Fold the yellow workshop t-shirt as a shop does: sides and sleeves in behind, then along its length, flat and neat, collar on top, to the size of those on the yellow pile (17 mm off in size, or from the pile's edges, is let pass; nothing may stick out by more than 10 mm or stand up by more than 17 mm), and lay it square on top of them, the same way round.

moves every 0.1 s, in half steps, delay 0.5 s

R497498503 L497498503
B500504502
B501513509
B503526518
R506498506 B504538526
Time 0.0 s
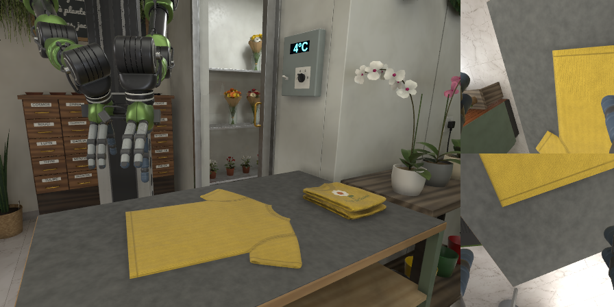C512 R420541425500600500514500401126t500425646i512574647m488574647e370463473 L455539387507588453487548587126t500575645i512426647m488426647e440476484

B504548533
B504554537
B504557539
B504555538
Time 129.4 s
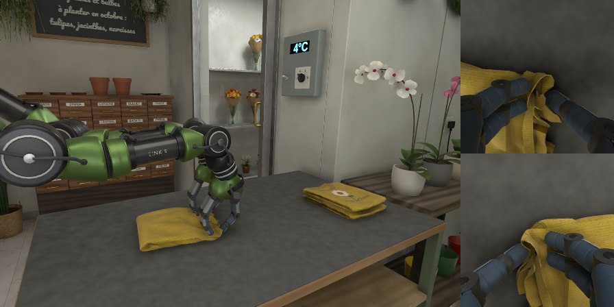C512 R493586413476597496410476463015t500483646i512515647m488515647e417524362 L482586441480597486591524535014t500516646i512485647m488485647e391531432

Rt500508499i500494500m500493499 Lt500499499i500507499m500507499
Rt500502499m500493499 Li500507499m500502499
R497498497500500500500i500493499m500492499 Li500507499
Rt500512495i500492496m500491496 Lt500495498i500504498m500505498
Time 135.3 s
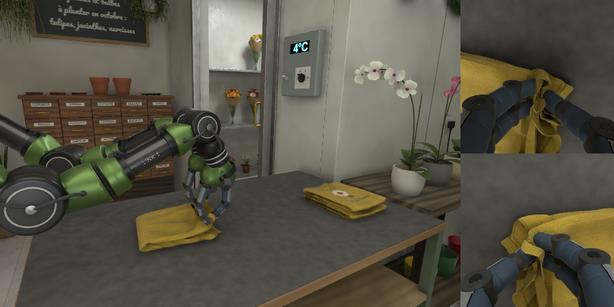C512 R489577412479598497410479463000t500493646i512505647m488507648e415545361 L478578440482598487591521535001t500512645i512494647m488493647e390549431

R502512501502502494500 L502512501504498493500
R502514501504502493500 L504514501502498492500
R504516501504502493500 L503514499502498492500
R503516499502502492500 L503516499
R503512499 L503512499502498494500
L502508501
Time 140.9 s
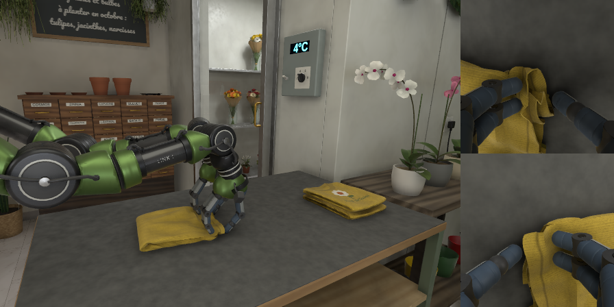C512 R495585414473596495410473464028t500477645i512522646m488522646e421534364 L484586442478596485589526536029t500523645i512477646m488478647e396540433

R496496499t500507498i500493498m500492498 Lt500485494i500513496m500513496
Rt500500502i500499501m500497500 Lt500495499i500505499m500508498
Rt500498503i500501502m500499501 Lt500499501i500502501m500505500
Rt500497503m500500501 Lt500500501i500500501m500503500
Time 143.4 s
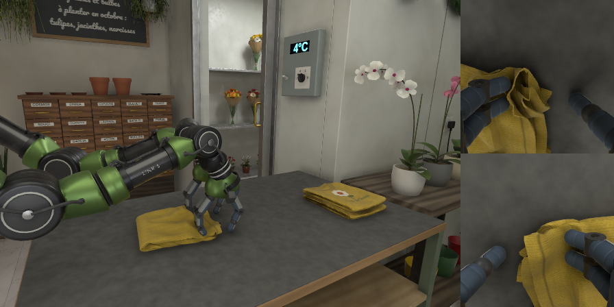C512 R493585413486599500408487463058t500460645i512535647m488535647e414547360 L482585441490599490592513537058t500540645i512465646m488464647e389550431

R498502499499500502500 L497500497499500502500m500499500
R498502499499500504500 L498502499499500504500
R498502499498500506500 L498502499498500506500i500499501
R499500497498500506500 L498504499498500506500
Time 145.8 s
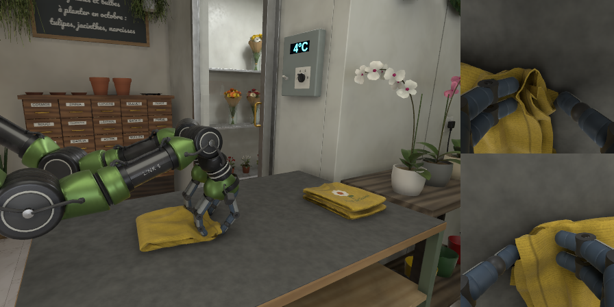C512 R491586412481598498409482463032t500475645i512525646m488524646e415546360 L480586441485598489591518537035t500527645i512475646m488474646e389550431

Rm500501501 Lt500500501i500500501
Ri500501501 Lt500501501m500500501
Rt500499501
hold
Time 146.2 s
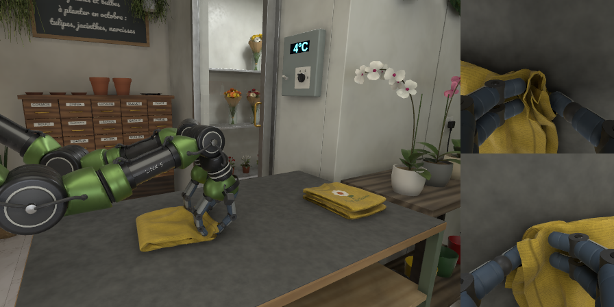C512 R490586412477597496410477464020t500482643i512519645m488518645e416544361 L479586440481597487590523536021t500519643i512481645m488481645e390549431

hold
Lt500501501
Li500499501
hold
R498500499499500504500t500502500i500498500m500498500 L496500499499500504500t500498500i500502500m500502500
R494502498496500513500t500505498i500496499m500496499 L494502498496500513500t500495498i500505499m500505499
R490502497491500520500t500507498i500495499m500495499 L490504497491500520500t500494498i500505499m500506499
R487502494490500524500i500495499m500495499 L487502496490500524500t500494498i500505499
R485500493491500522500t500504499 L485500495491500522500m500504499
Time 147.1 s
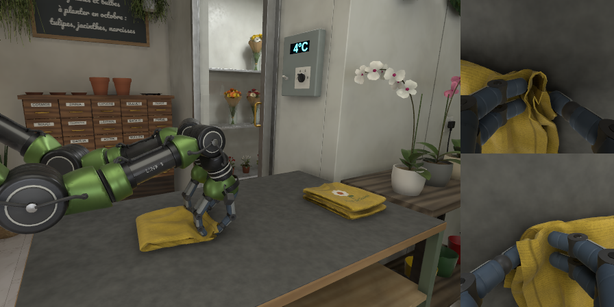C512 R490586412476597496410476464021t500480645i512519646m488519646e416544361 L479586440480597486590524536020t500519645i512482646m488482646e391549431

R483498493494500519500t500503499i500497499m500497499 L485500493492500518500i500503499m500503499
R485498493495500515500i500497500 L485498493495500515500t500497500
Rt500502500i500498500m500498500 Li500501500
L492498498t500498500
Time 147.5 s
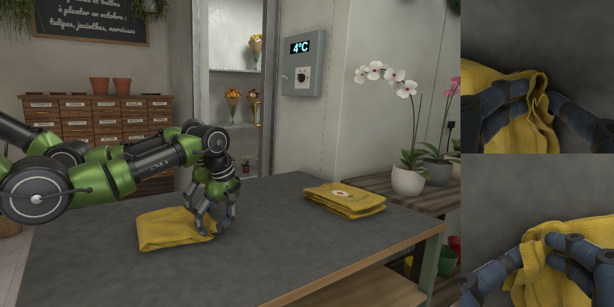C512 R489586412469595493412469465013t500485644i512515646m488515645e418541362 L478586440473595484588531536012t500515643i512486645m488485646e392546431

R494498498 Lt500500501m500501500
Rt500500501m500500501 Lt500501501i500500501m500500501
Rt500499501i500501501m500501501 Lt500502501i500499501
Rt500498501
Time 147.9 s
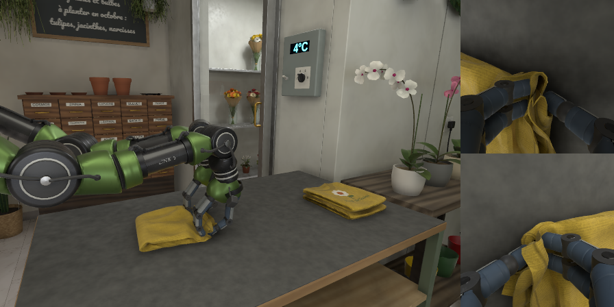C512 R487586411460591490415459466007t500488643i512512645m488512645e421534363 L476587439464591480585541534007t500512643i512489645m488488645e396540433

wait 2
R496500499499500504500t500500501i500499500m500499500 L496502499498500506500t500499500i500501500m500502500
R494502498496500507500t500508497i500493497m500493497 L494502498495500509500t500492497i500507497m500507497
R492502498495500509500t500516492i500487494m500487494 L492502498495500509500t500484492i500513494m500514494
R490502497t500520489i500483492m500483492 L492502498t500479489i500517493m500518492
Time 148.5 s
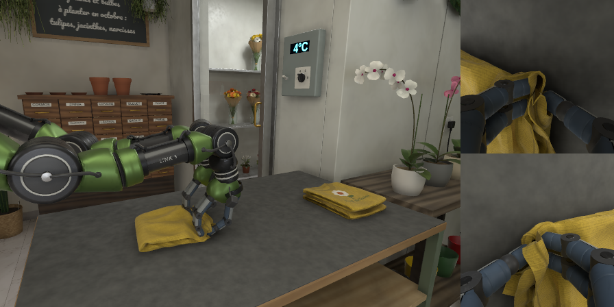C512 R487586410459590489416458466007t500488644i512513646m488512646e422532364 L476586439463591480584542534008t500513644i512488646m488487646e396539433

R492498498499500504500i500486494 L492500498499500504500t500481490
R493500496 L494500498
hold
hold
hold
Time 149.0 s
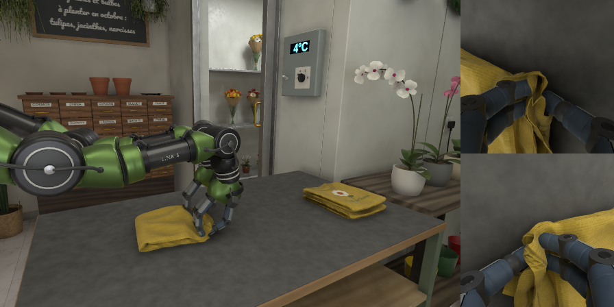C512 R486586410456589488417455467000t500492643i512509644m488509645e423529365 L475587439460589478583546533003t500510643i512490645m488489645e398537433

hold
R494496498501500498500 L496498499501500498500
R495492496 L494494498501500496500
R492486498502500494500 L492486498502500492500
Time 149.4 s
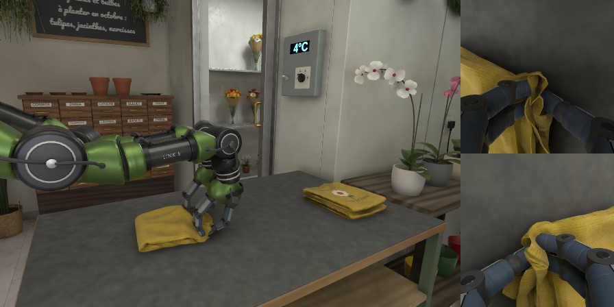C512 R486586410455588487418453467000t500493642i512507644m488509644e424527365 L475587438458588478582547533002t500509643i512491645m488490645e398536433

R491478495503500490500 L492478498505500491500
R490472497504500489500m500486494 L493472496506500489500
R489466494506500487500 L491468495506500487500
R491464495506500487500m500486494 L491464495504500487500
R491464495507500485500t500516492 L490464497505500485500
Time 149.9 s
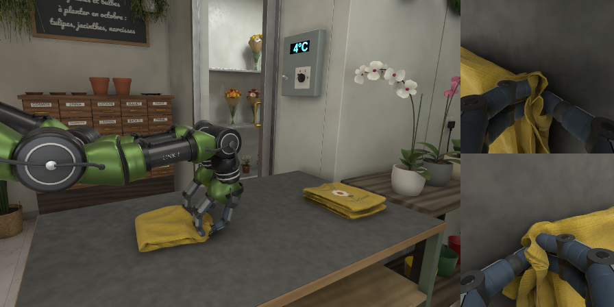C512 R486586410455588488418454467000t500493642i512507644m488508644e423528365 L475586438458588478582547533002t500509643i512491645m488490645e398536433

R490466497504500487500 L490464497504500487500
R490470497504500487500 L490468497506500487500
R492474498503500490500i500487494m500485493 L492474498505500491500
R493482496 L494482498
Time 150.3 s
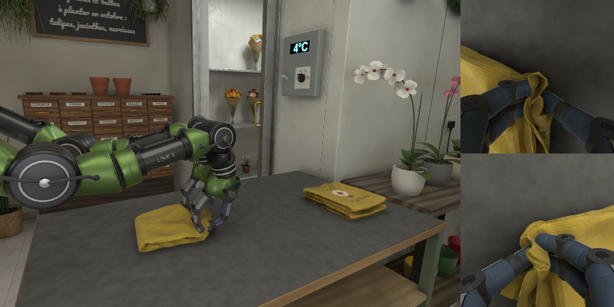C512 R485583410460591489415458466000t500494641i512507644m488508644e420536363 L474583438463591480584542534001t500509643i512491645m488491645e395541432

R497488497501500496500 L496490499501500496500
hold
hold
R496498499
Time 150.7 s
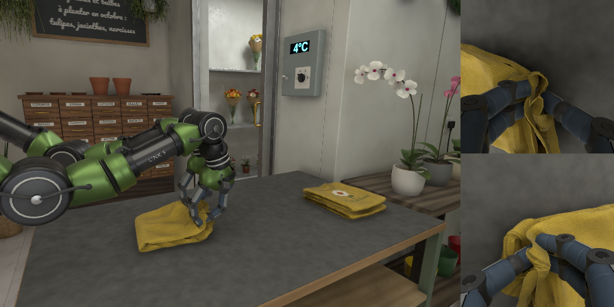C512 R484577410467594492413466465000t500494642i512507644m488508645e417542362 L473578438470594482587534535001t500509643i512491645m488491645e392546431

hold
hold
hold
hold
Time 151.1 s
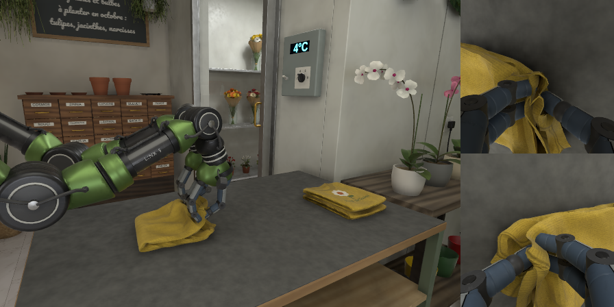C512 R484575409469595493412469465000t500494642i512507644m488508644e416543361 L473576438473595484588531536001t500509643i512491645m488491645e392547431

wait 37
R498502499501500496500
R500506500503500490500
R500514500507500483500
R502520501509500478500
R502524501510500474500
R502526501511500472500
R500524500510500476500t500516491
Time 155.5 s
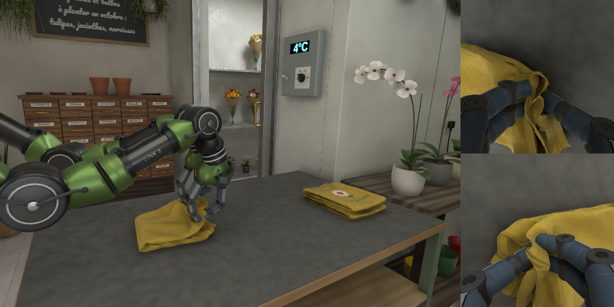C512 R484575409470595493412469465000t500494642i512507644m488508644e416544361 L473576438473595484588531536001t500509643i512491645m488491645e392547431

R500518500508500482500
R500510500504500489500
hold
hold
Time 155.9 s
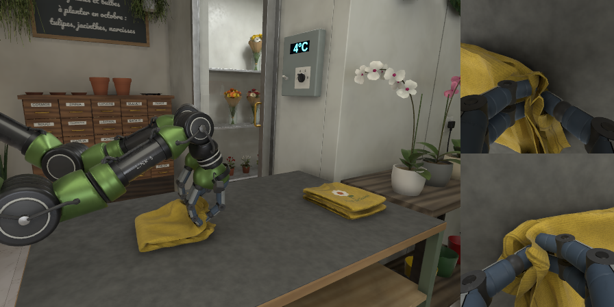C512 R485578410479598497409480464000t500494642i512507644m488508644e412550359 L473576438473595484588531536001t500509643i512491645m488491645e392547431

hold
hold
hold
hold
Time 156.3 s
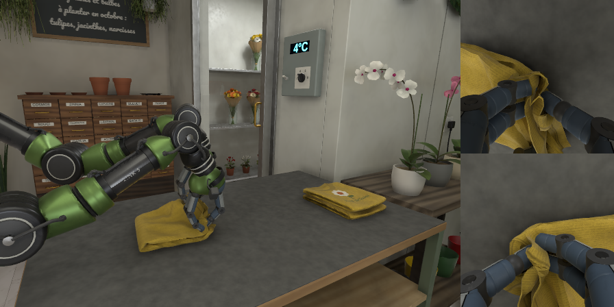C512 R485582410490600502407492463000t500494642i512507644m488508644e407556357 L473576438473595484588531536001t500509643i512491645m488491645e392547431

R502498501502500494500t500513493i500490495m500488495
R506498502506500489500t500498500i500503500m500502500
R508500502507500485500t500481503i500519502m500517502
R508500502506500487500t500475504i500524503m500522502
R508500502504500489500t500478503i500521502m500520502
R509500505503500490500t500489501i500510501m500511501
R509502505m500504500
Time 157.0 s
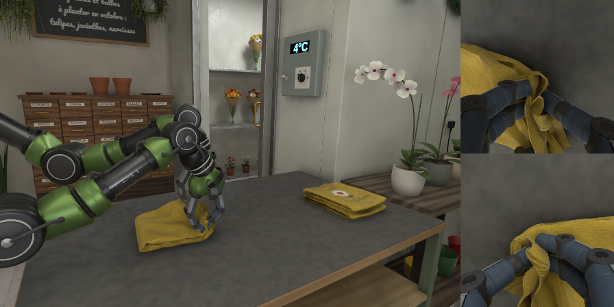C512 R485582410492600502407493463000t500494642i512507644m488508644e407557357 L473576438473595484588531536001t500509643i512491645m488491645e392547431

R511502504
R510502503500500500500
R510502503499500504500
R508504502496500511500
